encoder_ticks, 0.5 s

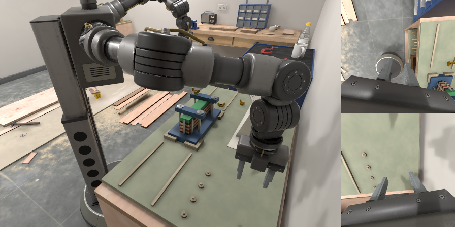R joints 119 75 -133 70 -79 12 -143, 403 -699 156, 0 1 -100, 73 -69 -1, 57. L joints 117 20 -123 102 -62 19 14, 530 178 215, 0 0 -100, 40 -92 0, 32. Torso joints 776. Base. Camera 93 -975 600, 24 81 -54, 95 -30 -2
3403,2903,532,2848,1154,2188,421,57,3376,2273,643,3214,1348,2268,2203,32,776,0,0,2048

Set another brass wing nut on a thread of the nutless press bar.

3164,2844,478,2479,1311,2422,312,57,3375,2272,642,3210,1348,2269,2201,32,776,0,0,2048
